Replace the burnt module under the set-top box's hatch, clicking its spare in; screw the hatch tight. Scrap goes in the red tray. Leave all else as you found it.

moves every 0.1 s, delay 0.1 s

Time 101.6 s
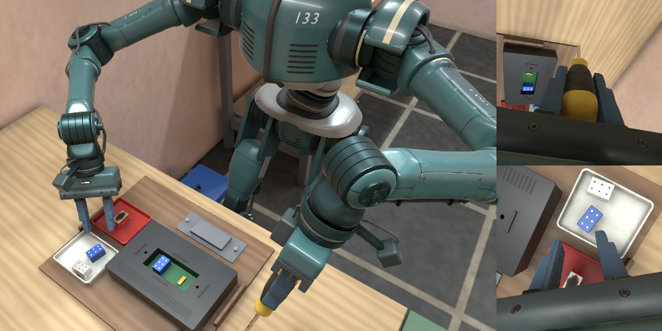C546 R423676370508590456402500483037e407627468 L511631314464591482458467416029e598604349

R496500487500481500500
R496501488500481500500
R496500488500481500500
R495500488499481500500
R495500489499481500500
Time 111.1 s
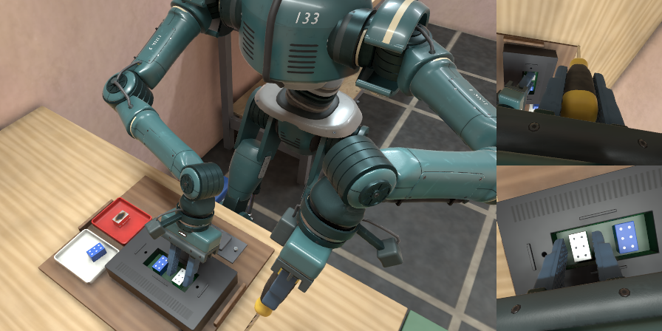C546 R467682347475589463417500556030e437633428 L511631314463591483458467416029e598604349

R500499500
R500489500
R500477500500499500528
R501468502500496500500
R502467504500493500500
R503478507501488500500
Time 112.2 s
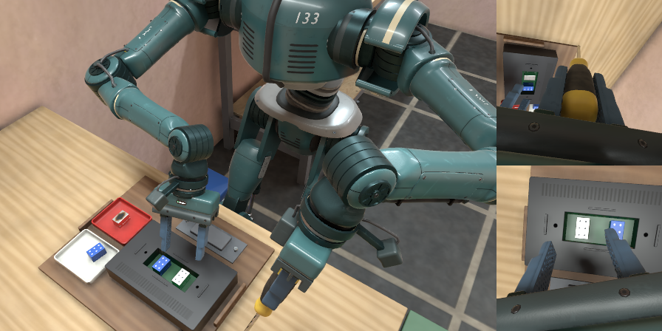C546 R471667353491589456402500520058e426626433 L511631314463591483458467416029e598604349

R506499512500481500500
R506498512500481500500
R506498512501481500500
R506498512501481500500
R506498512500481499500
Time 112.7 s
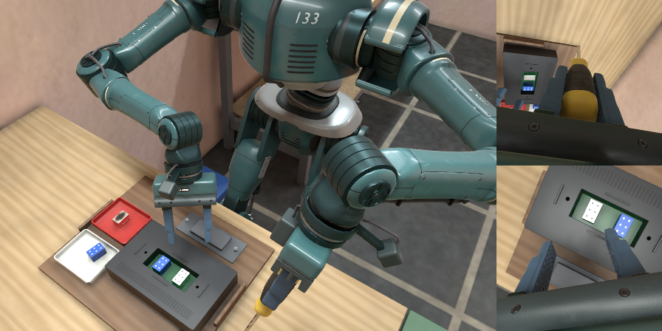C546 R474666360506590456401499486058e421626439 L511631314463591483458467416029e598604349

R506498512500481499500
R506499513500481500500
R506499513500481500500
R506498513500482500500
R506498513500481500500
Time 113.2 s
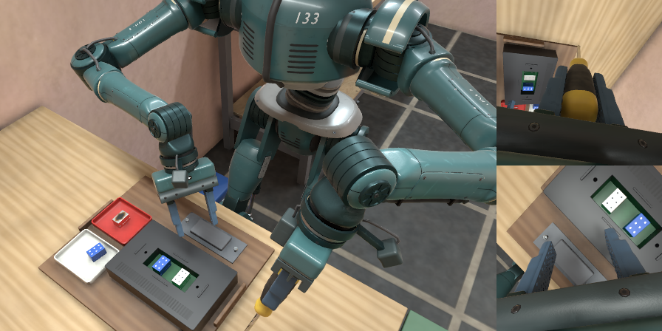C546 R477665367520590461412499453058e417625444 L511631314463591483458467416029e598604349

R506498513500481500500
R505498513501481500500
R505498513501481499500
R505501513500482499500
R505510513500483500500
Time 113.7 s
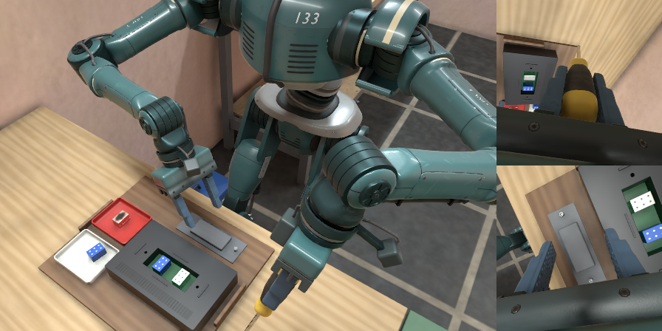C546 R480665374532590471433500426058e414624447 L511631314463591483458467416029e598604349

R504520511500486500500
R503524507500491500500
R501521503
R500511501
R500503500
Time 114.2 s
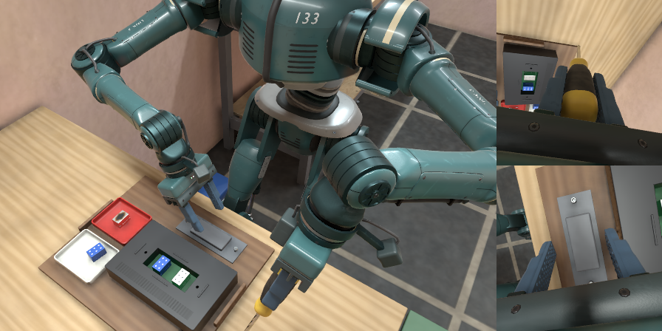C546 R481674377536590475444500417058e415628449 L511631314464591483458467416029e598604349

hold
hold
R500512500500500500497
R501524501500500500496
R501529501500500500497
R501526500500500500500
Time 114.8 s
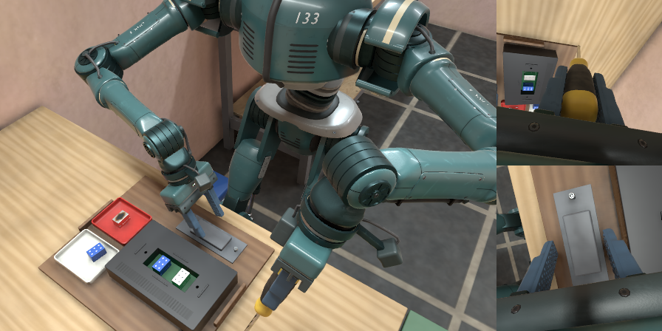C546 R481682377536590476444500417052e416632450 L511631314464591483458467416029e598604349

R500521500
R500516501
R500508500
R500503500
R500500500500500500497
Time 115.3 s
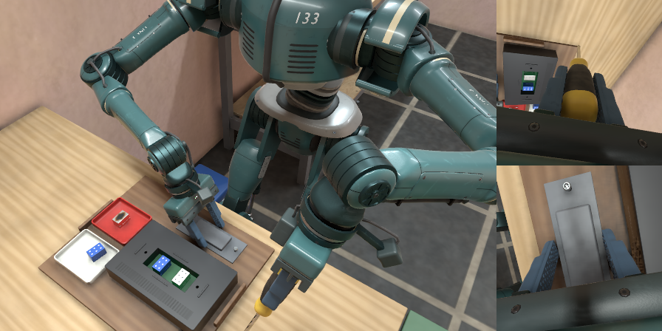C546 R481689377536590476444500417052e417635451 L511631314463591483458467416029e598604349

R500500501500500500496
R500500500500500500497
R500500500
R500500500500500500497
hold
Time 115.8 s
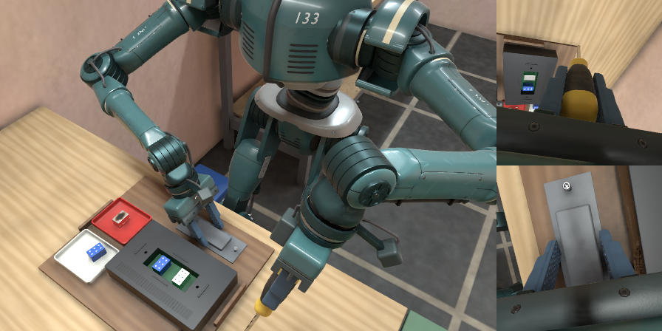C546 R481689377536590476444500417043e417635451 L511631314463591483458467416029e598604349

R500500500500500500497
hold
R500500500500500500497
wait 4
R500496500500500500490
R500491500500500500490
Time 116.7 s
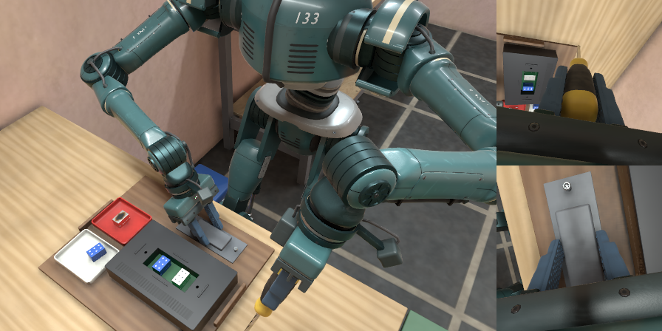C546 R481689377536590476444500417039e417635451 L511631314463591483458467416029e598604349

R500483500500500500490
R499475499
R497463496
R494457492
R485466478
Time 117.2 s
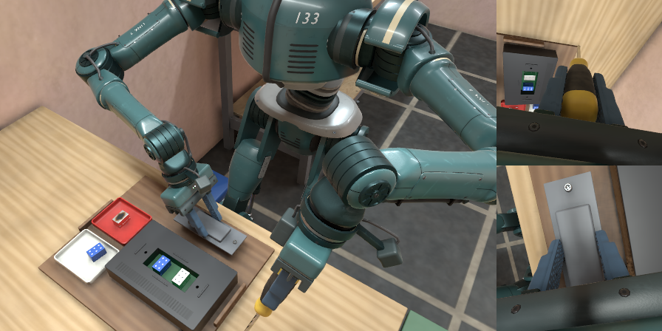C546 R481676376536590475444500417039e415628449 L511631314463591483458467416029e598604349

R476482464
R470495457
R470500456
R474506463
R480510472
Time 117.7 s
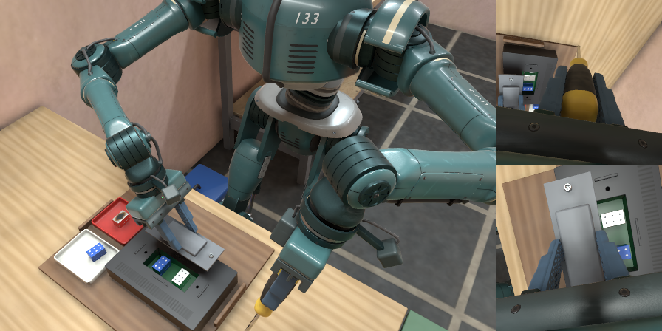C546 R468669357536590476445500417039e421624439 L511631314464591482458467416029e598604349

R488515484
R496517494
R500513499
R500505500
hold
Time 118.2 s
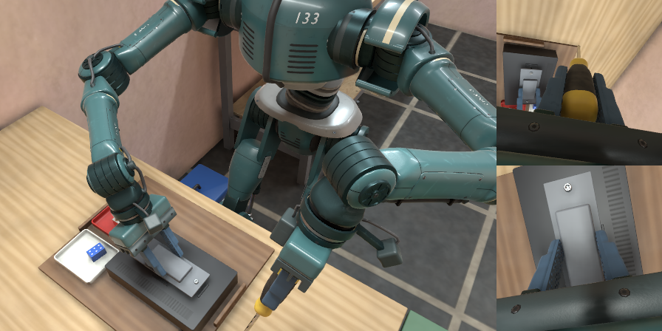C546 R464675351536590476444500417039e423626437 L511631314463591483458467416029e598604349

hold
R500502500
R500504500
R500505500
R500504500
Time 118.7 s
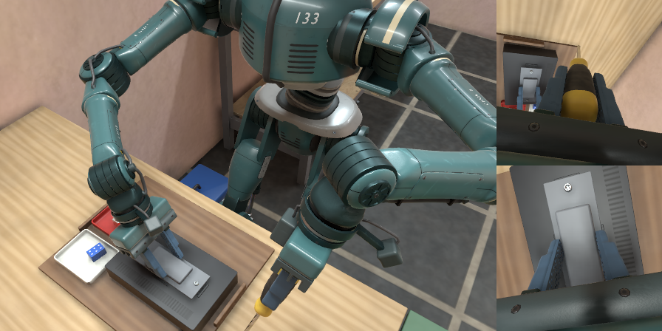C546 R464677351536590476444500417039e424627437 L511631314464591483458467416029e598604349

R501504500
R501504500
hold
R499501500
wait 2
R500501500500500500513
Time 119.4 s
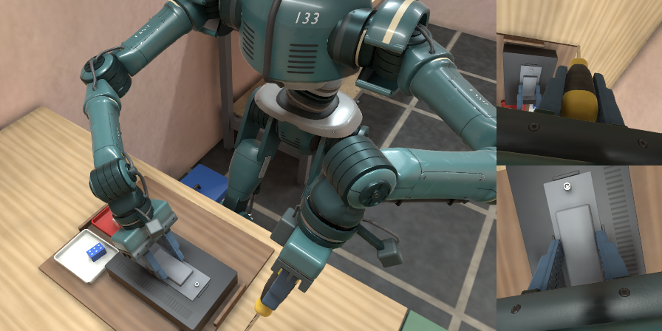C546 R464678351536590476445500417039e424628437 L511631314463591483458467416029e598604349

hold
hold
hold
R500493500
R500482500
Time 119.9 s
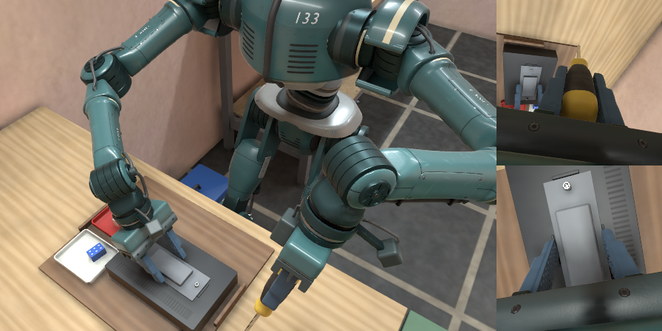C546 R464678351536590476445500417052e424627437 L511631314464591483458467416029e598604349

R494474504498500497514
R484474511494500491500
R475480516491500487500 L496500504500500499500
R472487518490500484500 L489501510501500496500
R471492519489500483500 L480503518503499493500
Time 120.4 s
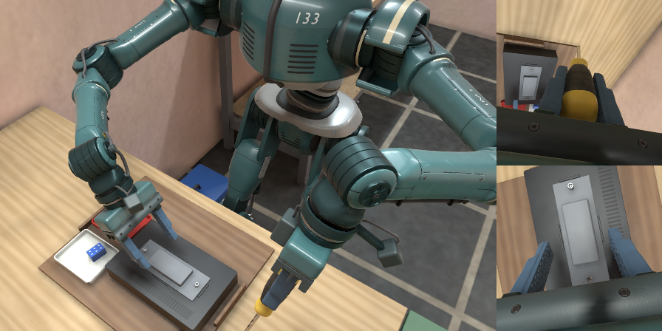C546 R456667356547582468445499417066e415628449 L510631315465592483457468416029e596604348

R471494520489500484500 L472504525505499491500
R470494520489500484500 L467505530506499490500
R470493520489500484500 L466505532506499489500
R470493520490500484500 L465505533506499488500
R472493519490500484500 L465505533506499488500
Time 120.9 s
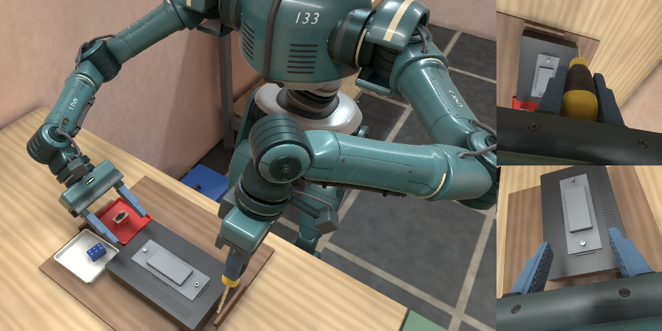C546 R441663366568557454445499417066e411636468 L494634329482598491455484412029e572601345

R476494516491500487500 L467507532505498489500
R482496512494500490500 L470509529505498490500
R489497507496500494500 L477513521504499493500
L488515511502500497500
L496513503
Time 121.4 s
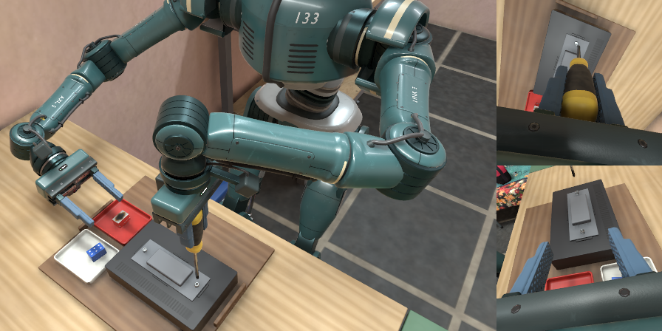C546 R431660372577537448445500417066e411639473 L479639343500600500455500411029e552601347

L500506501500500500500
L500501500
hold
hold
L500503499
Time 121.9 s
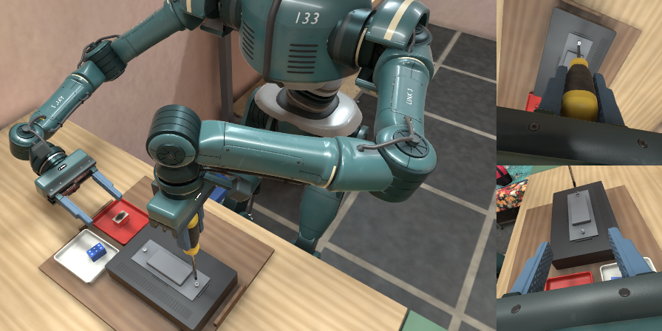C546 R431661372577537448445500417066e411639473 L479641343500600500455500411029e552602347

L500506499500499500500
L501508499
L501507500
L500507500
L500507500500504500500
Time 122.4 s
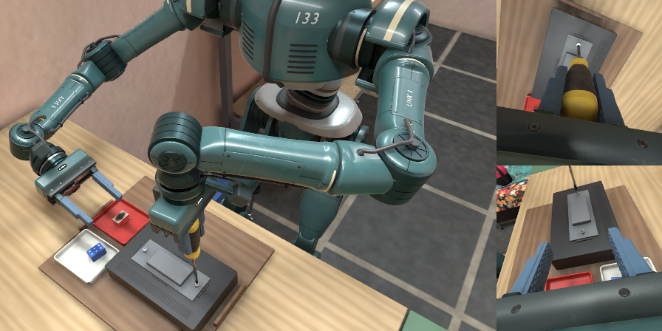C546 R431660372577537449445500417066e411639473 L479644343500600500456500410029e553603347

L499504499500522500500
L499501499500542500500
L499501499500553499500
L498501499499555499500
L498501500500554500500
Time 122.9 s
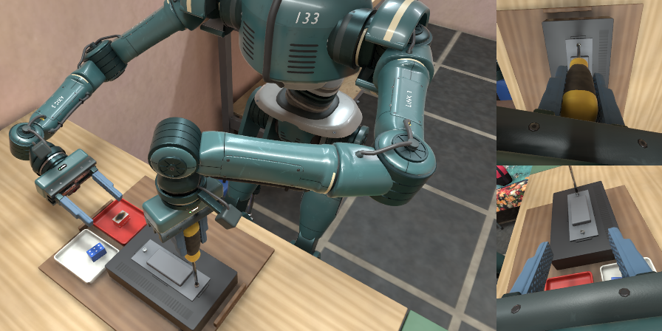C546 R431660372577537449445500417066e411639473 L478646343500600500412500452029e552603347

L499501500500555500500
L499501500500555500500
L498501501500554499500
L498501501500555499500
L499501502500555499500
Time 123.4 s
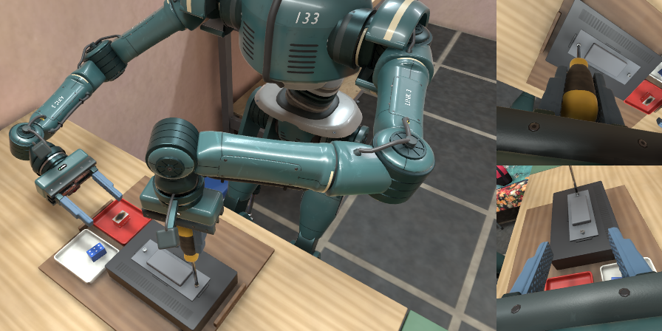C546 R431660372577537449445500417066e411639473 L477646343500600500412500547029e551602348

L500501501500555500500
L500501502500555499500
L500501502500555499500
L500501502500555499500
L501501501500554499500
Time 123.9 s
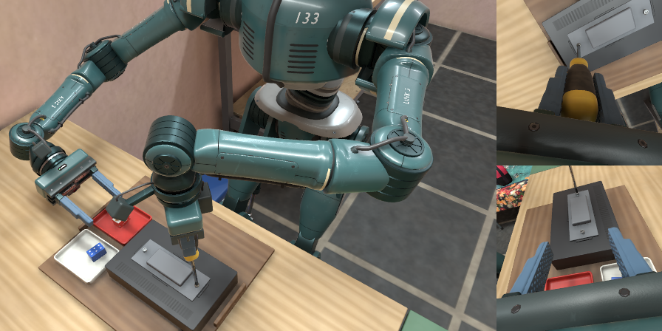C546 R431660372577537449445500417066e411639473 L477646344500600500492500600029e551602348

L501501501500555499500
L502501501500555499500
L502501501500554499500
L502501501500554499500
L502501500499555499500
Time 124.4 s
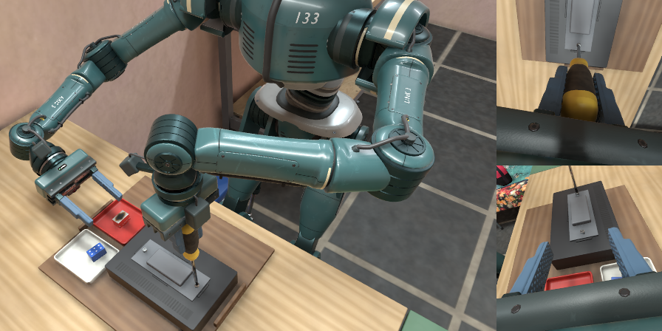C546 R431660372577537449445500417066e411639473 L477646345500600500579500561029e552601348

L503501500499555499500
L503501499500555499500
R500500500 L502501499500555499500
L502501499499555499500
L502501499499554499500
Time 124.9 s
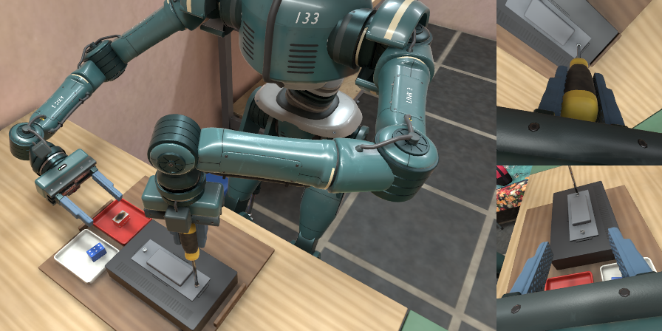C546 R431660372577537449445500417066e411639473 L478646345500600500594500467029e553601347

L502501498499555500500
L501501498500555500500
L501501498499551499500
L500499499499532499500
L500496499500513500500
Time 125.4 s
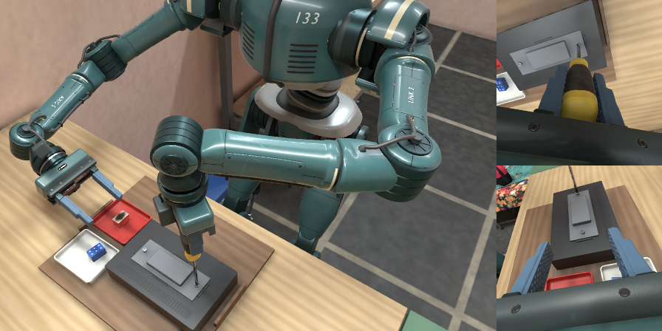C546 R431660372577537449445500417066e411639473 L479646344500600500529500404029e554601347

L500492499
L500490500500496500500
L499493501500478500500
L499497501500458500500
L499499502500447500500
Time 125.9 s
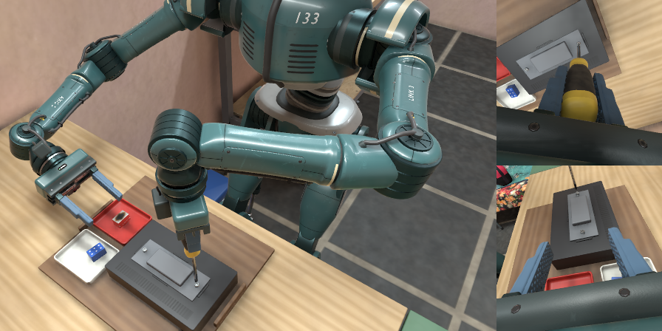C546 R431660372577537449445500417066e411639473 L479643344500600500544500410029e553599347

L499500502500445500500
L498500501500445500500
L498500501500445500500
L498500501500445501500
L498500500500445501500
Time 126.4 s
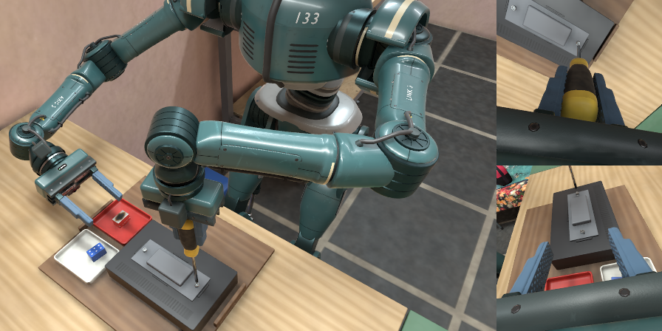C546 R431660372577537449445500417066e411639473 L478643345501600500599499488029e552599348

L499500499501446501500
L499499499501446500500
L499499499500445500500
L498499499500445500500
L498500499500445501500
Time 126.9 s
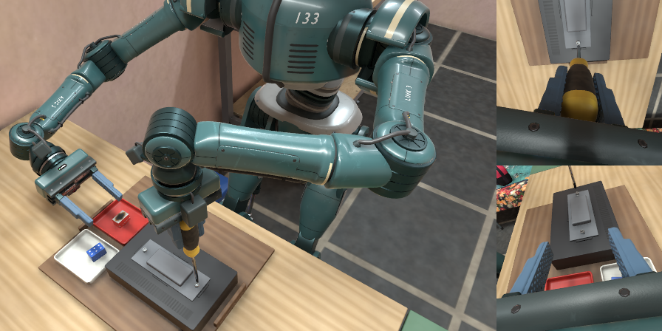C546 R431660372577537449445500417066e411639473 L477643344500600500564500577029e551600348

L499500499500445501500
L500500498500445500500
L500500498500445500500
L500500498500445500500
L501500498500446501500
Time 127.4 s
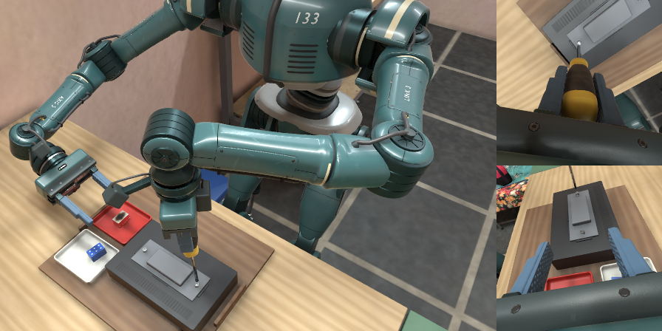C546 R431660372577537449445500417066e411639473 L477643343500600500469500595029e551600348

L501500499500445501500e503498499
Re499499500 L502500499501445500500
L502500499501445500500e500498500
L502500499500449500500
L501497499500467500500
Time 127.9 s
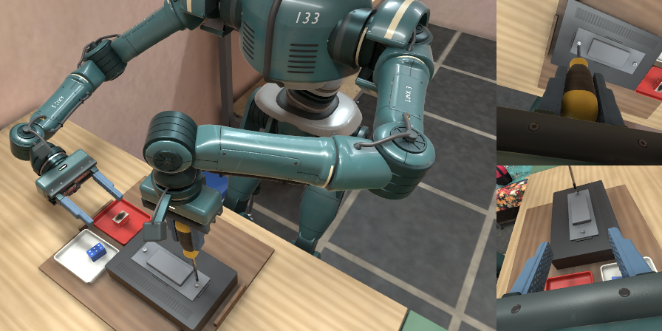C546 R431661372577537449445500417066e411640473 L478643343500600500404500526029e552599348

hold
L500501500500498500500
hold
hold
L501499500500478500500
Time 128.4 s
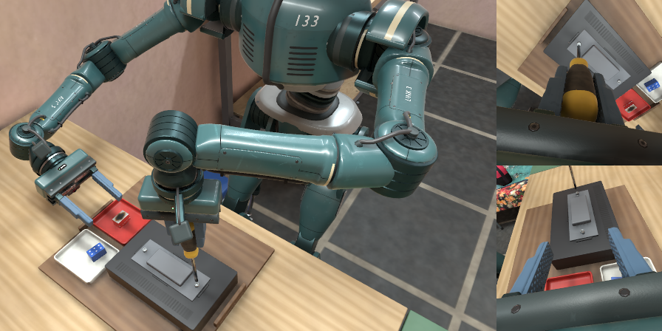C546 R431660372577537449445500417066e411640473 L478643343500600500400500507029e552599348

L501500500500459500500
L501500500500468500500
L501500500501488500500
hold
L500499500500500500500
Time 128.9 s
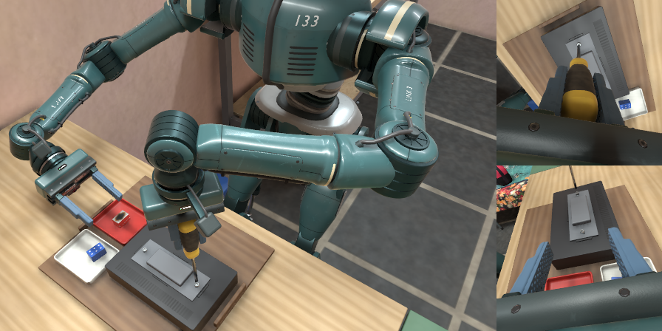C546 R431660372577537449445500417066e411640473 L478643343500600500405500468029e552599348

hold
L499500501
L499504500
L499507500
L500508500
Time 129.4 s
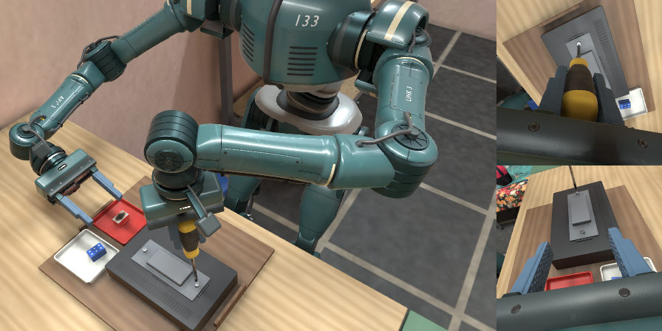C546 R431660372577537449445500417066e411640473 L478644343500600500405500468029e552600348

L500507500500503500500
L500504500500522500500
L499501500500542500500
L498501500500553500500
L498501500500555500500
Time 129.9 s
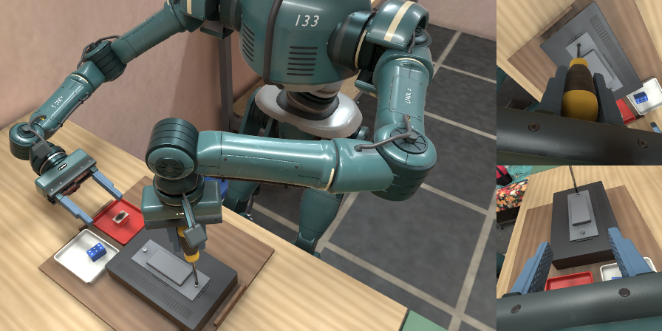C546 R431660372577537449445500417066e411640473 L478646343500600500400500507029e552601348

L498501501500555500500
L499501501500555500500
L499501502500555500500
L499501502500554500500
L499501502500555499500
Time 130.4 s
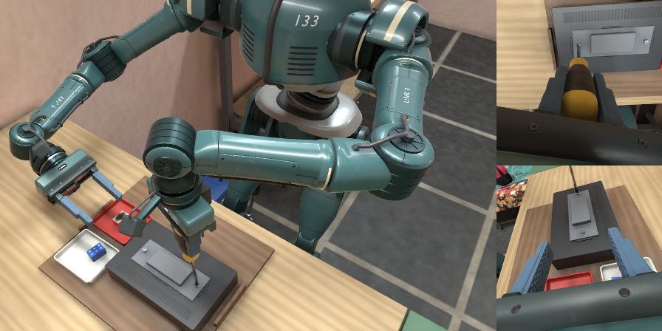C546 R431660372577537449445500417066e411640473 L477646343500600500453500588029e551601348

L500501502500555499500
L501501501500555500500
L501501501500555500500
L501501501500555499500
L501501501499555499500
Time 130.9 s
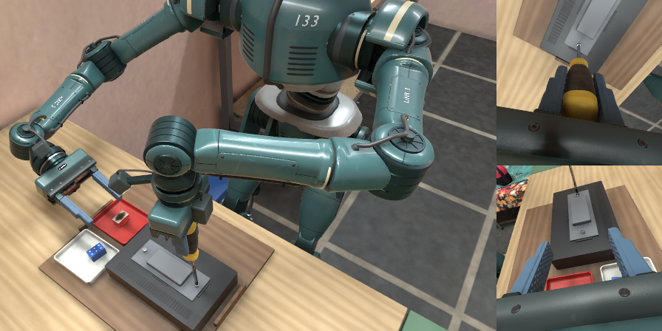C546 R431660372577537449445500417066e411640473 L477646344500600500548500587029e551601348

L502501501499555500500
L502501500499554500500
L502501500500554499500
L502501499499555499500
L502501499499555500500
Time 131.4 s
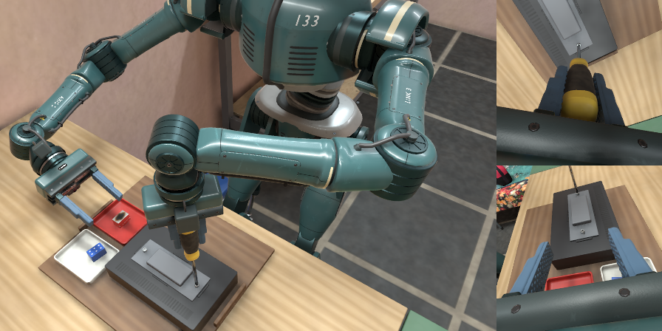C546 R431660372577537449445500417066e411640473 L478646345500600501600500507029e552601347

L502501499499555500500
L501501499499555499500
L501501498499555499500
L501501498499555500500
L501501498499551500500
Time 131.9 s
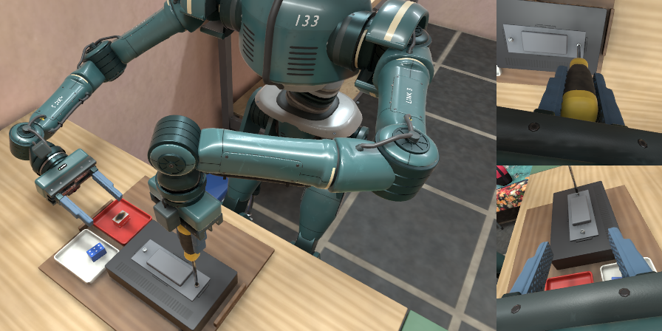C546 R431660373577537449445500417066e411640473 L479646344500600501560500420029e553601347

L500499499499533500500
L500496499
L500492499500502500500
L500490500500497500500
L499493501500478500500
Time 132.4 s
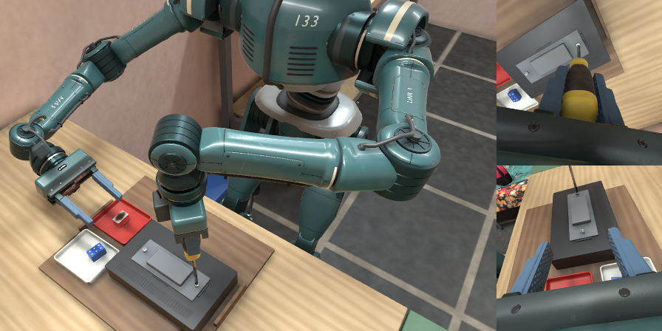C546 R431660372577537449445500417066e411640473 L479644344500600500525500403029e553600347

L499497502500457500500
L499500502500447500500
L499500502500446501500
L498500501501445501500
L498500501501445501500
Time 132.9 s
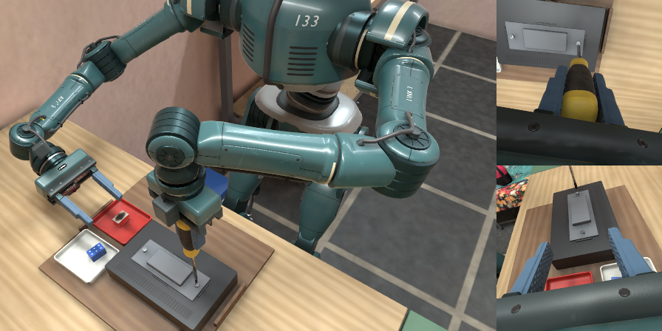C546 R431660372577537449445500417066e411640473 L478643344500600500587500450029e553599347

L498500501501445500500
L498500500500446500500
L498500499500445500500
L499500499500445500500
L499499499500445500500
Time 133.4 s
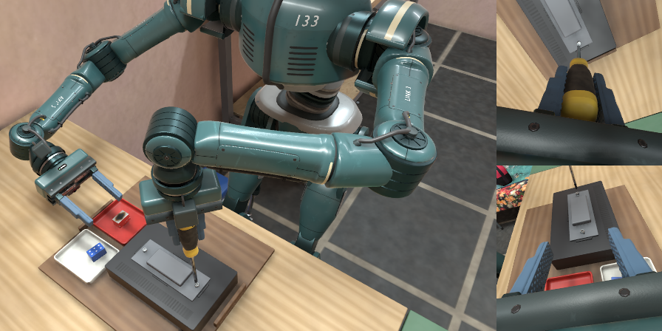C546 R431660372577537449445500417066e411640473 L477643344500600500589500546029e551599348

L499499499500445501500
L499500499500445501500
L499500498500445501500e501498500
L500500498501445500500
L500499498501445500500
